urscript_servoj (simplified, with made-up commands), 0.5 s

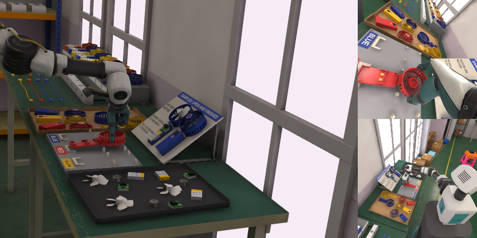R joints 3 66 68 103 -74 -80, 349 -570 63, 0 0 -100, 61 80 0, 81, tips 14 1 125, 24 98 125, 6 98 125, -10 43 56, -22 42 50. Torso joints 454. Base. Camera -685 -1970 645, 66 69 -28, 74 -67 9
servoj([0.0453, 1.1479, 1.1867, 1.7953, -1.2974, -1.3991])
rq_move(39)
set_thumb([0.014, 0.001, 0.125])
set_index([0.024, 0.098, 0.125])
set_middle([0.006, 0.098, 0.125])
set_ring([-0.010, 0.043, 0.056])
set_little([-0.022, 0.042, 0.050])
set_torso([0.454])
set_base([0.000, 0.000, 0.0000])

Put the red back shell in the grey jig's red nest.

servoj([0.1203, 1.0723, 1.1053, 1.7059, -1.3492, -1.4575])
rq_move(79)
set_thumb([0.016, 0.022, 0.125])
set_index([0.023, 0.085, 0.127])
set_middle([0.006, 0.091, 0.126])
set_ring([-0.010, 0.042, 0.056])
set_base([0.000, 0.000, -0.0006])
